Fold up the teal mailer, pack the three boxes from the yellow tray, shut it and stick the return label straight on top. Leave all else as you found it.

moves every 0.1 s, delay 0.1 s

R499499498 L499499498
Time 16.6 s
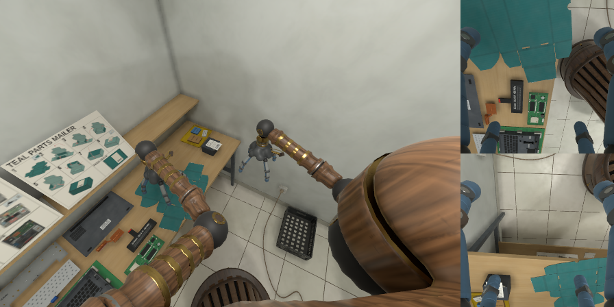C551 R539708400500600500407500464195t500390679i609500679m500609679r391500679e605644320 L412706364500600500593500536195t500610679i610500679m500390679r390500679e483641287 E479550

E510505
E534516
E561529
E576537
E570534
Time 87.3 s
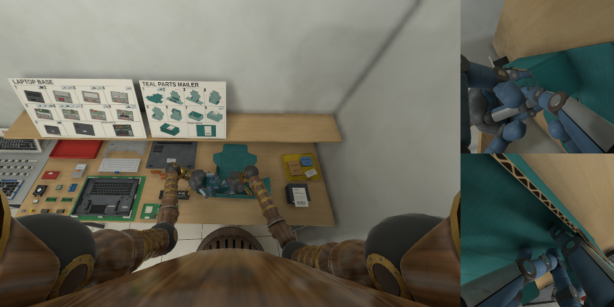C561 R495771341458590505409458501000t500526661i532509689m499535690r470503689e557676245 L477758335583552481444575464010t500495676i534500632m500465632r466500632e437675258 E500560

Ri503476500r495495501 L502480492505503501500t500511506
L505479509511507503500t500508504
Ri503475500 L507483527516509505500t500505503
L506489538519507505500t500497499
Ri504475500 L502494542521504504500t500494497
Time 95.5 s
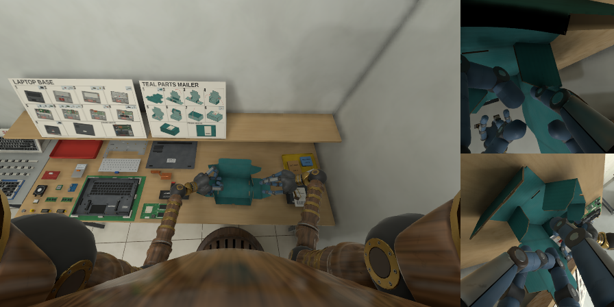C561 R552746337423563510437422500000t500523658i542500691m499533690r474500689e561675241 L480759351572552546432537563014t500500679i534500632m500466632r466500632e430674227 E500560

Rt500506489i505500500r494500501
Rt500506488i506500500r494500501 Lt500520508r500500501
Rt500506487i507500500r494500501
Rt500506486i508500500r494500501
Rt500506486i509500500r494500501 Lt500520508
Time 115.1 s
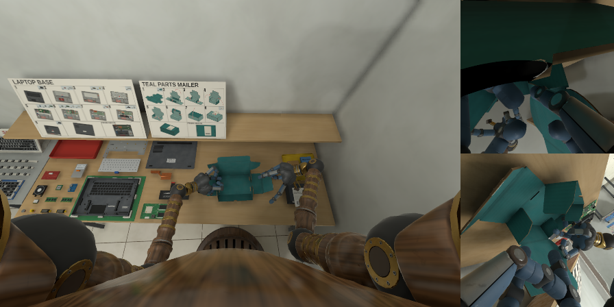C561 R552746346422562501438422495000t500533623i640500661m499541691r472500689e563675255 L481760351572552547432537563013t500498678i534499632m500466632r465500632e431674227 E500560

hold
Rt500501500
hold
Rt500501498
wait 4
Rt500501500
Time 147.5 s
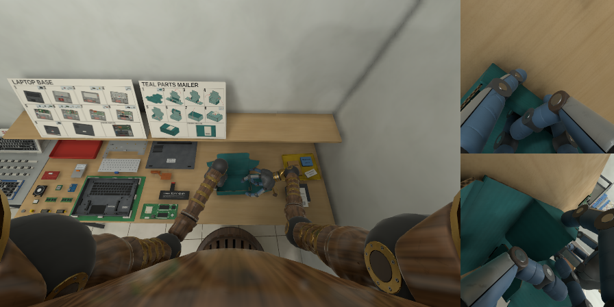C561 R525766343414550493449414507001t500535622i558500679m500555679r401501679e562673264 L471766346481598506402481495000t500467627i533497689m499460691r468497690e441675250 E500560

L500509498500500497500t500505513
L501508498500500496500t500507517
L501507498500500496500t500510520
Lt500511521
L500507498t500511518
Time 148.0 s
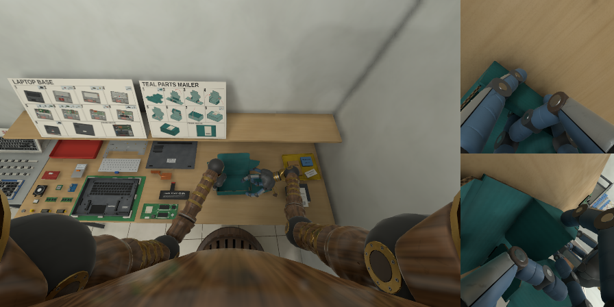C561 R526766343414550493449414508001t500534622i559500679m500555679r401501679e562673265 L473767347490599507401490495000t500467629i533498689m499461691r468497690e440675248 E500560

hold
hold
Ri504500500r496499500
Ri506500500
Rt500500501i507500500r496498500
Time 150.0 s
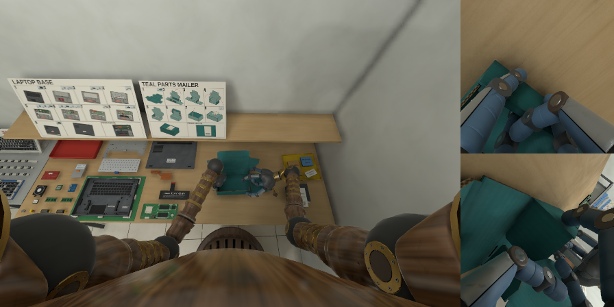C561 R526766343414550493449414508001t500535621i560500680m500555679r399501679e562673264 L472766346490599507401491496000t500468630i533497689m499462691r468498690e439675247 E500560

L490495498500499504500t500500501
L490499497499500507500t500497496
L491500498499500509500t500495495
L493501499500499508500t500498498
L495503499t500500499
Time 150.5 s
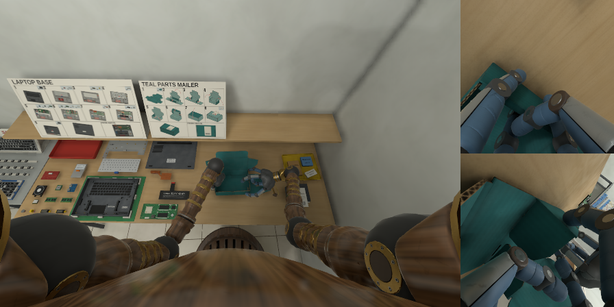C561 R525766343414550493449414507001t500535621i561501680m500555679r400502680e562673264 L468764346481598506402481495000t500468634i533496689m499460691r468497690e440675248 E500560

L496504499t500501499
hold
R501499500500501500500 Lt500501500
hold
R499499499500500500500 L499499499500500500500
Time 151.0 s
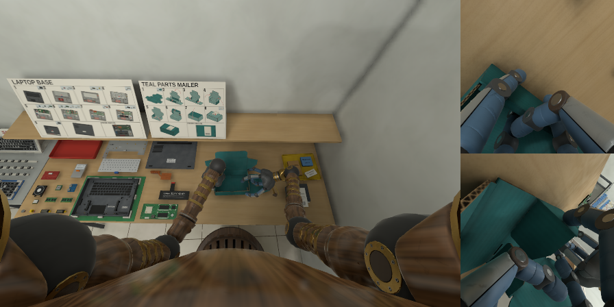C561 R525766343414550493450414508001t500535621i561501680m500555679r400502680e562673264 L468765346479598506402480495000t500469633i533496689m499459691r468497690e440675248 E500560

hold
L499500499
Li500499500
hold
hold
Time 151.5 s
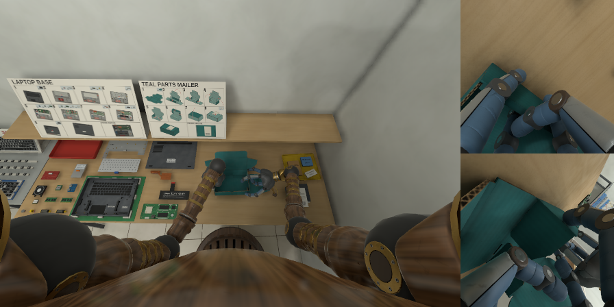C561 R525766343414550493450414508001t500535621i561501680m500555679r400502680e562673264 L468765346480598506402480495000t500469633i533496689m499460691r468497690e440675248 E500560

R502500499 L498503499
R504500499 L497507499500499501500
R504499500500501500500 L497509499
L499510499500500500500t500501505
L500510498500500498500t500503509
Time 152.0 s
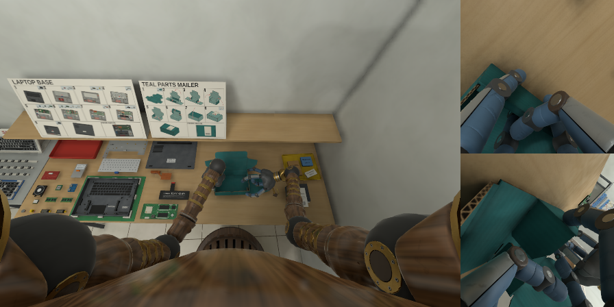C561 R526766343414550493450414508001t500535621i561501680m500555679r400502680e562673265 L468766346480598507402480494000t500468628i533496689m499459691r468497690e440675249 E500560

L500509498500500497500
L501508498500500496500t500503506
L503506498500500496500t500504509
L503506498500500497500t500505510
L502506498t500507513
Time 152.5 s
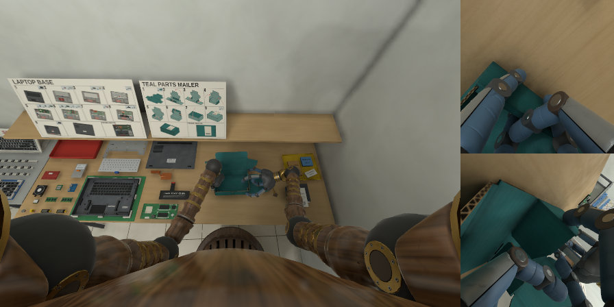C561 R526766343414550493450414508001t500535621i561500680m500555679r401502680e563673265 L469767347489599507401490495000t500468628i533496689m499462691r468497690e439675247 E500560

Lt500508516
Lt500509517
Rt500500502i505500500r499500501
Rt500500501i513500501r503500503
Rr505500503
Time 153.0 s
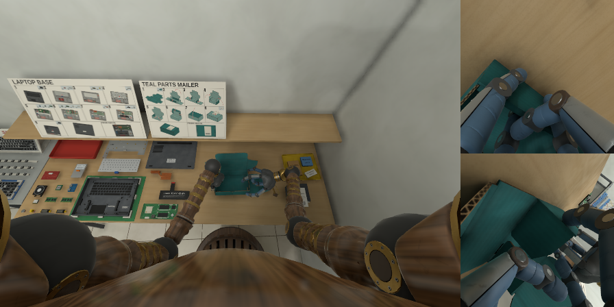C561 R526766344414550493450414508001t500535623i565500680m500555679r401502681e562673265 L470767347490599507401491495000t500469630i533498689m499464691r468498690e439675247 E500560

Rt500500499i513500500r501500502
Ri510500499r497500500 Lt500500504
Ri506500499r493500498 Lt500500503
Rt500500502r490500497 Lt500499503
Rt500500501r491499497
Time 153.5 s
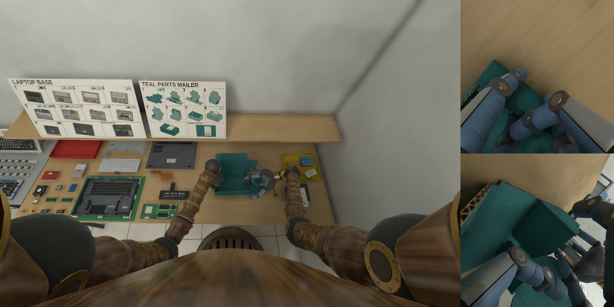C561 R526766344414550494450414508001t500535622i579500680m500555679r396502681e563673265 L470767347490599507401491495000t500467628i533496689m499462691r468497690e439675247 E500560

Rt500499500 Lt500503508
Rt500500499i501500499r498498499 Lt500506513
hold
hold
Rt500500499 Lt500502504
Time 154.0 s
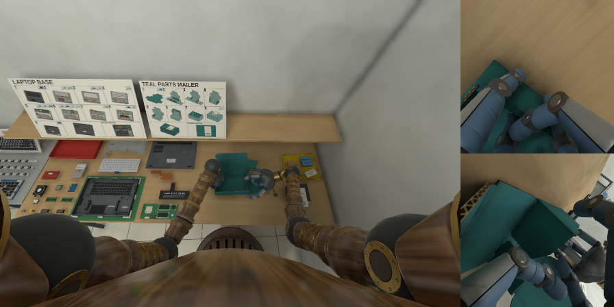C561 R526766344414550493450414508001t500535622i580500679m500555679r390500679e562673265 L470767347491599507401491495000t500467629i533497689m499462691r468497690e439675247 E500560

Rt500499498 Lt500504509
R502497499 Lt500505510
R506494499t500500501 Lt500506511
R510491499 Lt500509514
R513489500 Lt500510517
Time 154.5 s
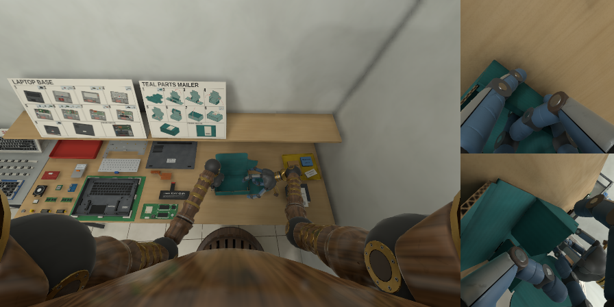C561 R529764344414550494450414508001t500534622i580500679m500555679r390500679e563674264 L470767347491599507401491495000t500468629i533497689m499463691r468497690e439675247 E500560

R516485500503500499500
R518481500507501496500t500500498
R518481501510501494500
R517483502510501494500 Lt500500504
R512490505507500494500 Lt500499503
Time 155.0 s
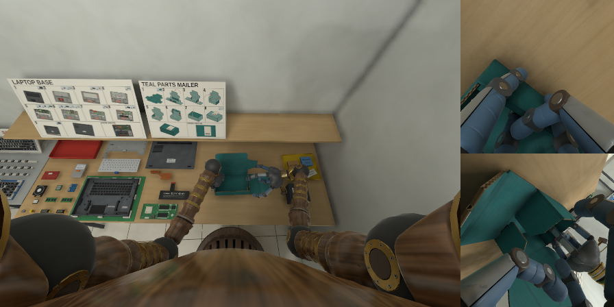C561 R539755345418557502443418498001t500534620i580500679m500555679r390500679e562675253 L470767347490599507401491495000t500469630i533499689m499464691r468498690e439675247 E500560

R507496507502498493500t500500502 Lt500499502
R503499507499498493500 Lt500501504
R501500506499499493500 Lt500504509
R500500503499499495500 Lt500506513
R500500501
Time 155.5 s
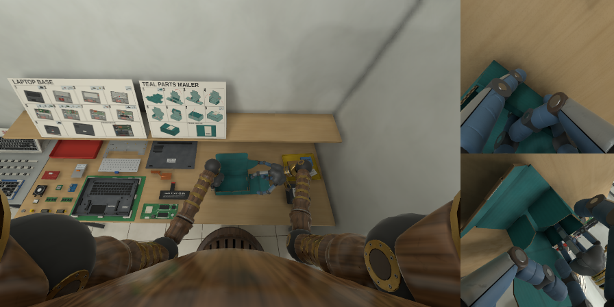C561 R541754348425566501434425495001t500534622i580500679m500555679r390500679e562675254 L470767347491599507401491495000t500467629i533496689m499462691r468497690e439675247 E500560

Rt500500499
Rt500500498 Lt500503506
R500499499 Lt500505510
Rt500501503i496500502m500498502r506500503 Lt500506511
Rt500503516i483501508m500492505r527501510 Lt500507512
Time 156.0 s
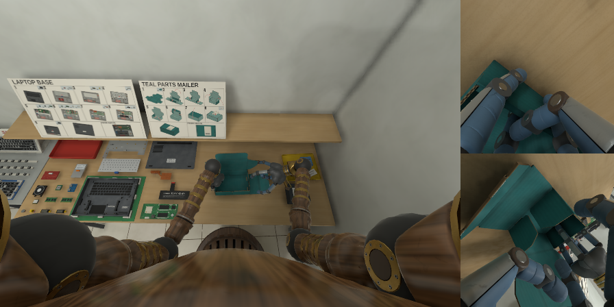C561 R541754348426567500433426495001t500535620i580500679m500555679r390500679e562675254 L470767347490599507401491495000t500467629i533497689m499462691r468497690e439675247 E500560

Rt500497532i467503511m500486509r553502512 Lt500509514
Rt500494532i458505508m499480508r566503508 Lt500510517
Rt500494520i471504504m499482505r547503503
Rt500496508i479502500
Rt500500501i488500499r510501499 Lt500500505
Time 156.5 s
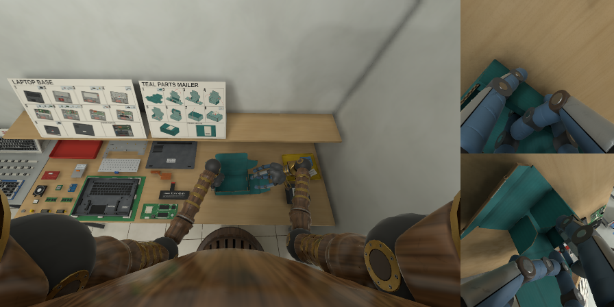C561 R541754348426567500433426495000t500530658i540505691m499537690r457504691e562675254 L470767347490599507401491495000t500469630i533499689m499464691r468498690e439675247 E500560

Rt500499501i492500499m500494499r510500499 Lt500499503
Rt500498501m500497500r509500499 Lt500499502
Rt500496502 Lt500501505
Rt500496501 Lt500504509
Rt500496501 Lt500506513
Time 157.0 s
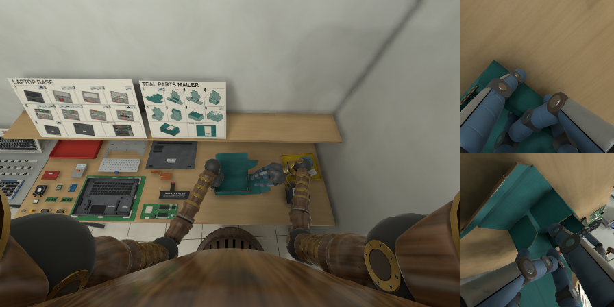C561 R542754348426567500433426495000t500527660i532505690m499537691r467504690e562675254 L470767347491599507401491495000t500467628i533496689m499462691r468497690e439675247 E500560

Rt500495501
Rt500495500
Lt500503506
Rt500500495 Lt500505510
Rt500504492 Lt500506511
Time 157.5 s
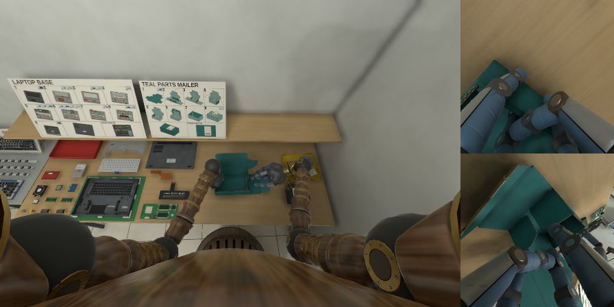C561 R541754348426567500433426495000t500521659i532505690m499534690r468504690e562675254 L470767347490599507401491495000t500467629i533497689m499462691r468497690e439675247 E500560

Rt500505490 Lt500507512
Rt500505489 Lt500509515
Rt500505489 Lt500511518
Rt500505488
Rt500504489
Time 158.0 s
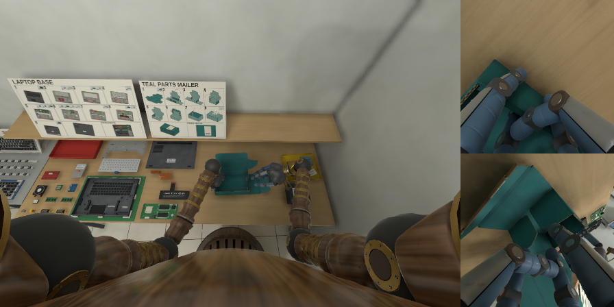C561 R541754348426567500433426495000t500528644i532505690m499535691r468504690e562675254 L470767347490599507401491495000t500469630i533499689m499464691r468498690e439675247 E500560

R497510499 Lt500500505
R493523499 Lt500499503
R486521499 Lt500499502
R479508499t500502497 Lt500501504
R479501498501500499500t500502496 Lt500504508
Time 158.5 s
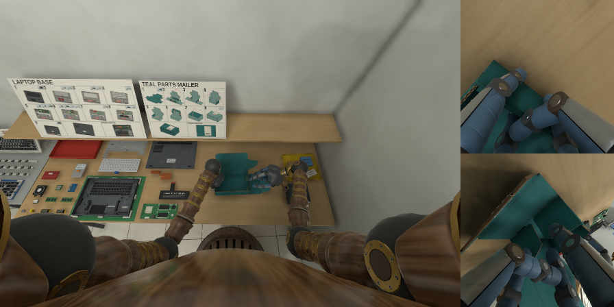C561 R537762348425567500434425495000t500529639i532505690m499536691r468504690e562675256 L469767346490599507401491495000t500467628i533496689m499462691r468497690e439675247 E500560

R483499498t500502494 Lt500506513
R488499499
R491500499
Lt500503506
Lt500505509
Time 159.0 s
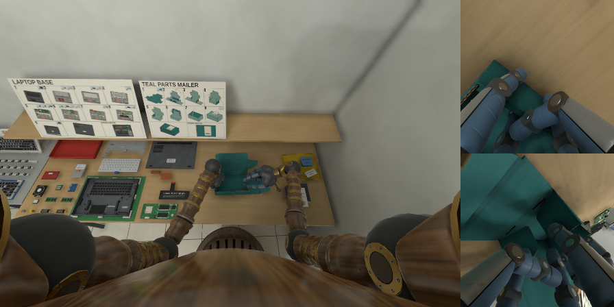C561 R530762348426567500433426495000t500529636i532505690m499536691r468504690e561675253 L470767347490599507401491495000t500467630i533497689m499462691r468497690e439675247 E500560

R508495499 Lt500506511
R521490500 Lt500507512
R533483501 Lt500508514
R541477501 Lt500510517
R530482501
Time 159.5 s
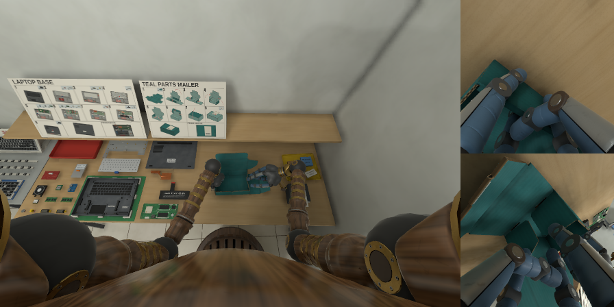C561 R543755348426567501433426495000t500530636i532505690m499536691r468504690e562675254 L470767347490599507401491495000t500469629i533498689m499463691r468498690e439675247 E500560

R512492500
Lt500501505
Lt500500503
Lt500499502
R511499499501500491500
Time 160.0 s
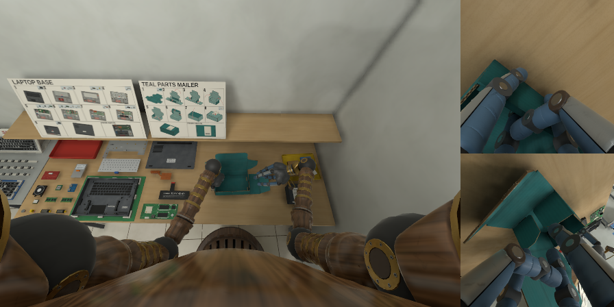C561 R546753348426567500433426495000t500529636i532505690m499536691r468504690e562675255 L470767347490599507401490495000t500467628i533497689m499463691r468497690e439675247 E500560

R528500498502501478500 Lt500502507
R538500497503501470500 Lt500505512
R539500497503502468500
R534501500502502472500
R527504502501501477500 Lt500503505
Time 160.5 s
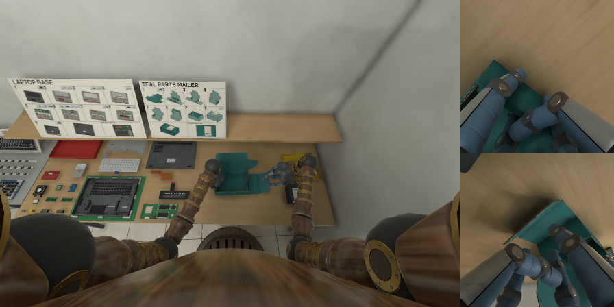C561 R564754348462593505407463494000t500529636i532505690m499536691r468504690e561675245 L470767347490599507401491495000t500467629i533497689m499462691r468497690e439675247 E500560

R519507503501501481500 Lt500505509
R513509502501501484500 Lt500506510
R507514500501501487500 Lt500506511
R501521499500501489500 Lt500508514
R490520498500500494500 Lt500509517
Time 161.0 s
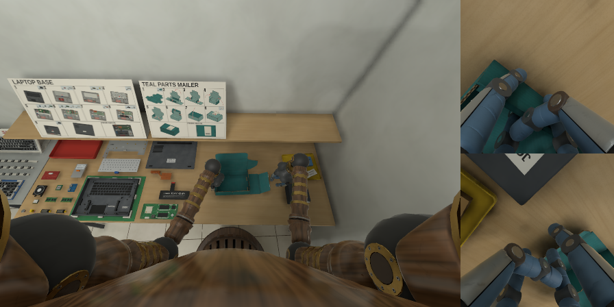C561 R574760349492599507400492496000t500529636i532505690m499536691r468504690e560676243 L470767347490599507401491495000t500468628i533497689m499463691r468497690e439675247 E500560

R479513498500500500500
R476511498500500504500
R478515498500499506500
R481515499500499506500
R482509499500500504500 Lt500501505
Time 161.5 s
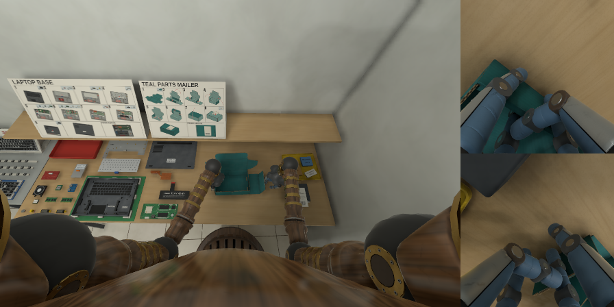C561 R564769349489599506401489495000t500529636i532505690m499536691r468504690e560676244 L470767347490599507401490495000t500468630i533499689m499463691r468498690e439675247 E500560

R487501499500500507500
R494494499500499514500 Lt500500504
R497490500500499520500 Lt500502506
R494489500500498523500 Lt500505510
R490488500500498523500 Lt500507514
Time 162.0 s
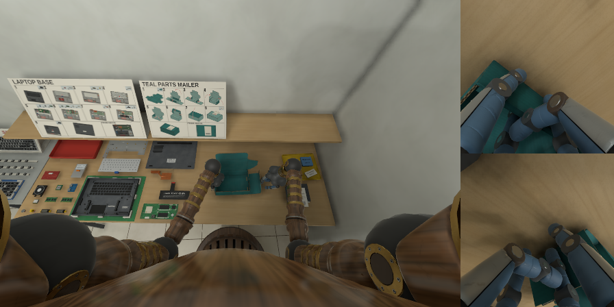C561 R557767349461592505408461494000t500529635i532505690m499533690r468504690e561675247 L470767347490599507401491495000t500467629i533496689m499462691r468497690e439675247 E500560

R487487500499498522500
R482489500499498520500
R479491499499499517500
R476490499499499512500
R474487499500500506500 Lt500503507
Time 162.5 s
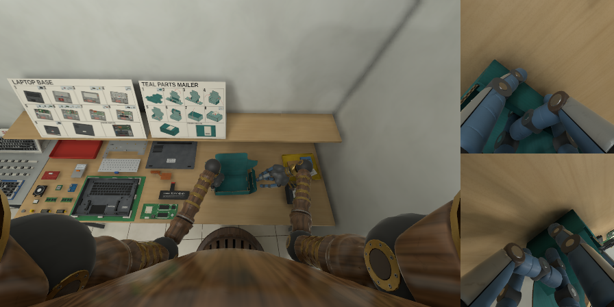C561 R548761348433575503425434493000t500529635i532505690m499535690r468504690e562675253 L470767347490599507401491495000t500467630i533498689m499462691r468498690e439675247 E500560

R474488498500500499500 Lt500503508
R476490497500501492500 Lt500504509
R479492498501501485500 Lt500505510
R484494498501501480500 Lt500507512
R488498498501502477500 Lt500508513
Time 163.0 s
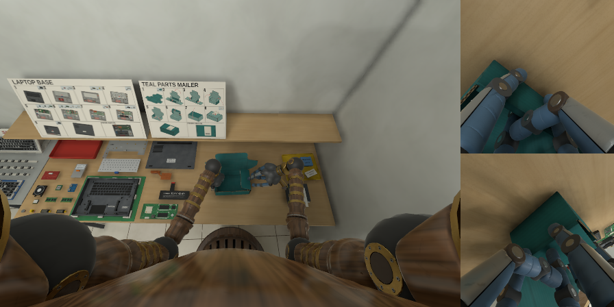C561 R536755348445583504417445493000t500530635i532505690m499536691r468504690e560675243 L470767347490599507401490495000t500467630i533498689m499462691r468498690e439675247 E500560

R491503499501502476500
R493506499501502477500
R495509499501502478500 Lt500502506
R495513499500501479500 Lt500503509
R495515499500501480500 Lt500504513
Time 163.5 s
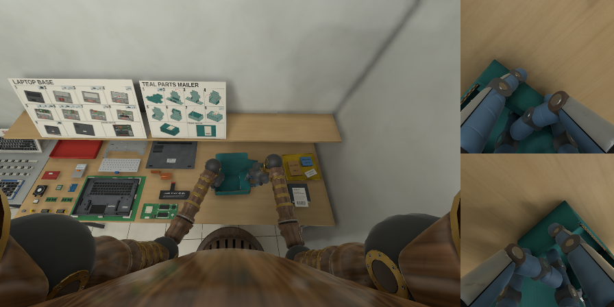C561 R533758348487599506401487495000t500530635i532505690m499539691r468504690e559676242 L470767347490599507401491495000t500468629i533497689m499463691r468497690e439675248 E500560

R497517499501501483500 Lt500505515
R499517499501501487500 Lt500507514
R504513498500501489500 Lt500509513
R508507498500501489500
R509503499500501489500
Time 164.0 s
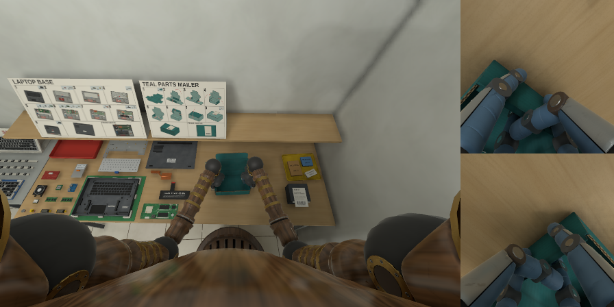C561 R533764348510599508401510497000t500531633i532505690m498543692r468504690e558675245 L470767347490599507401491495000t500468629i533498689m499463691r468498690e440675247 E500560

R509502499500501490500 Lt500502506
R509503499500501492500 Lt500503508
R508505499 Lt500503511
R506507499 Lt500505513
R505509498 Lt500506514
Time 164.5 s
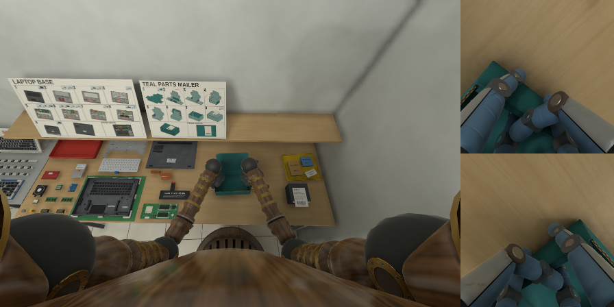C561 R535765348519598508402519497000t500531633i532505690m499546692r468504690e557675246 L470767347490599507401491495000t500467629i533496689m499462691r468497690e440675247 E500560

R504510498 Lt500508513
R502511498499500500500t500499504 Lt500509514
R501511498499500501500t500497508 Lt500510515
R502510498499500502500t500494513 Lt500510515
R501508498499500503500t500492516 Lt500511517
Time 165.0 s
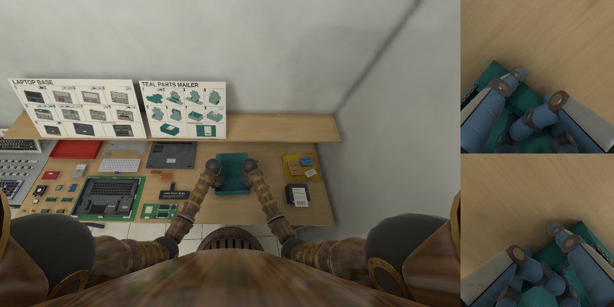C561 R534767348515599508401515497000t500533628i532505690m499542692r468504690e557675247 L470767347490599507401491495000t500469629i533497689m499463691r468497690e439675248 E500560

R501506498499500504500t500492514
R501506498500500503500t500491514
Rt500498506
Rt500499505
Rt500499507 Lt500498503
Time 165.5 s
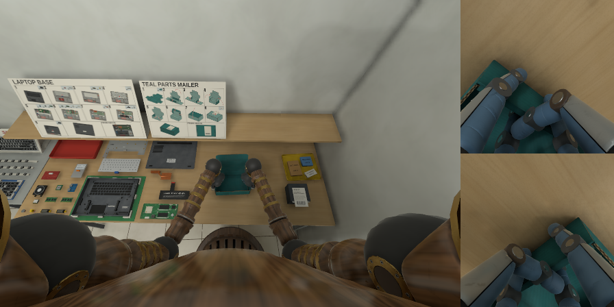C561 R533767348509599508400509497000t500531629i532505690m499538691r468504690e557676246 L470767347490599507401490495000t500470629i533498689m499465690r468498690e439675248 E500560

Rt500499515 Lt500496509i498497500m500503499r498499500
R499501498499500501500t500497531m500494499 Lt500499528i498497500
R496494498499499503500t500494533 Lt500505532i499498500m500506499r500499500
R497481498499499505500t500493524m500493499 Lt500508527i500499500m500505499
R501467499499499506500t500493509m501493499 Lt500510518r501500500
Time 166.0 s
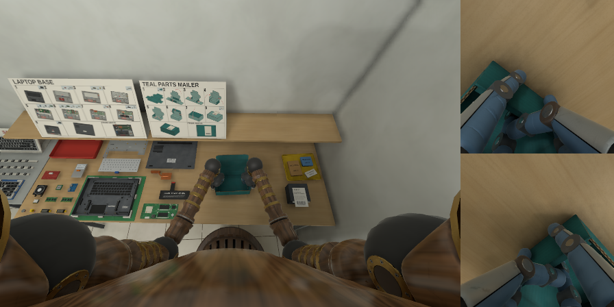C561 R532762348503600507400504496000t500533656i532503690m499544692r468502690e558675244 L470767347491599507401491495000t500456640i532495690m499447692r467496690e439675247 E500560

R503460500499499507500t500497502i500503500m501494499 Lt500512516m500514499
R503462499500500508500t500498501i500503500m500494499 Lt500515517i500499500m500514499
R498474497501507509500t500499500i500502500m500494499 Lt500515516m500514499
R491489493502516509500i500500499m500494499 Lt500519520m500514499
R484498488502526510500t500499500i500499500m500494499 Lt500522522i500497500r498499500
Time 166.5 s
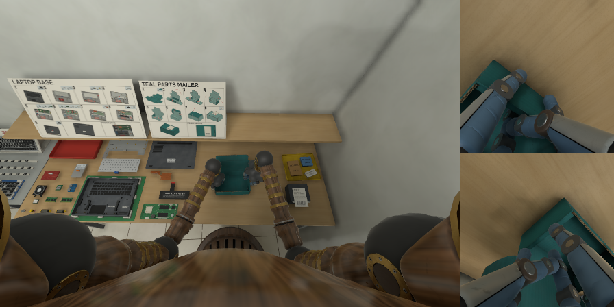C561 R531747347490599509401490503000t500530658i532506690m499540691r468504690e559675237 L470767347490599507401491495000t500457640i532497690m499445693r468497690e439675247 E500560

R478499486502536511500t500500501 Lt500520522m500512499
R475500484502540511500t500500501m500494499 Lt500522522i500495499m500511499
R474500485502540510500 Lt500523523i500493499r499497500
R473499486502539509500t500500499 Lt500520524i500492499r499496500
R475500489502533508500m500495499 Lt500518520i501491500m500507500
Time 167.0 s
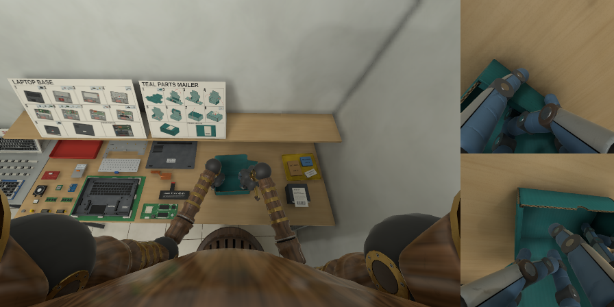C561 R517746339483595525434470569000t500530658i532505690m499539691r468504690e558673222 L470767347490599508401491495000t500460640i529500689m499450692r469500689e439675247 E500560

R478500493501526506500t500498501 Lt500518520i503490501r498494500
R483506500500516504500t500496504 Lt500515516i503489501r498493500
R489515506t500495504 Lt500516518m500508499r498492500
R492527510t500501499 Lt500515518i501488500
R494537512t500503497 Lt500512515i500487499m500509499r497491500
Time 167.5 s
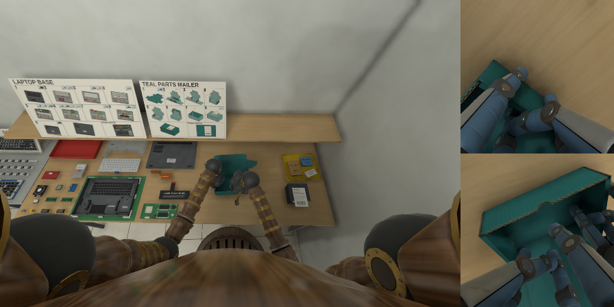C561 R508753341484594530456466584000t500526661i532505690m499536691r468504690e557674224 L470767347490599508401491495000t500461638i534500690m499451692r470500689e439675248 E500560

R496538511501500500500 Lt500515517i501486499m500504500r497491500
R497535508 Lt500511514i501485499m500504500r497491500
R498528505 Lt500505515i501486499m500506499r498492500
R498521503 Lt500512515i501486499m500508499r498492501
R498514502 L499503495499499499500t500516517m500506500
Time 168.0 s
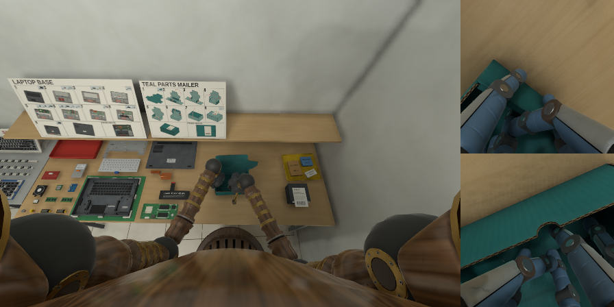C561 R507771345485594530457466583000t500527660i532505690m499536691r469505690e556675232 L470767347490599508401491495000t500458638i532493689m499448692r470494689e439675247 E500560

R499512500r499499500 L501496493499500497500t500516514i501490499m500504500r497495501
R500513499i501500500 L501481493500500495500t500511513i501490499m500503500r498496500
L501466495500500494500t500504515m500504500r497497500
Rr499498500 L501459500500500493500t500501505i501493500m500509499r498499500
Rr499498500 L499462502500501491500t500502504i500495500m500511499r499500500
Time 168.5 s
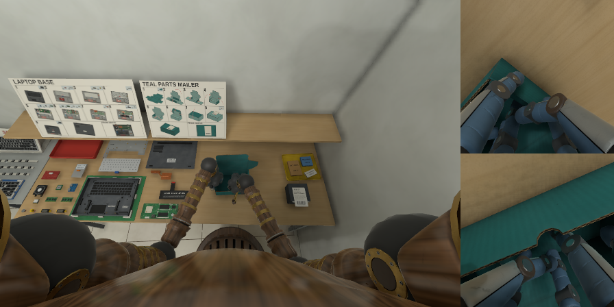C561 R507771346484594531457465583000t500527660i532506689m499536691r468505689e556675233 L470756346499600508400499496000t500471654i533490689m499453692r465492690e437676242 E500560

L485475501500505484500t500504502r502503500
Ri501499500r499497500 L464492498501511477500t500501500i499505500r503505500
L452500499504515474500t500501501i499508500
Rr499497500 L450501503506517474500t500499500i499508500
Ri500498500r501496500 L454501508507516474500t500500501
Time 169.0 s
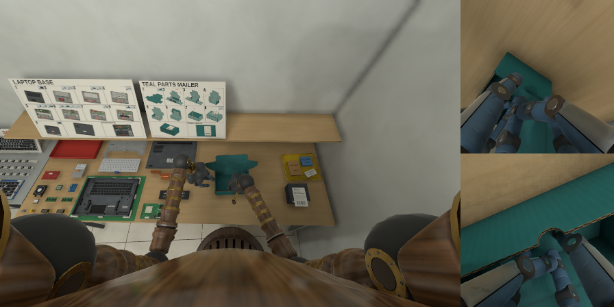C560 R507771346484594532457465583000t500527660i532506689m499536691r468505689e556675233 L453747346541591508410539518000t500473656i532493689m499461691r467496690e433675237 E500560

L468501517508515476500
L482501526509514479500
Rr502496500 L493501534510512481500
L499500536510510483500
L504499534509508487500
